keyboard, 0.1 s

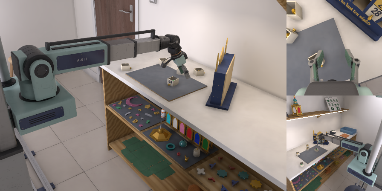R 245 694 1490, 41 91 12, 30 0 -95, 64. Base. Camera 801, 0 49 87, 100 -1 0

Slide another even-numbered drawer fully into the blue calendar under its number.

> a11 f5 w7 q4
